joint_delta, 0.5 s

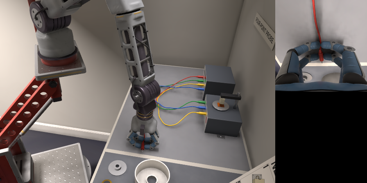R joints 62 56 107 0 17 -31, 419 -461 -2, 0 0 -100, 85 -52 0, 0, tips 19 -8 131, 18 7 131, -18 13 131, -18 -13 131. Torso joints 566. Base. Camera 172 -1034 675, 30 77 -56, 94 -35 1

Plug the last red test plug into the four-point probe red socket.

R500503500498498501500t500520484i500471474m500471477r500530477 B500500500
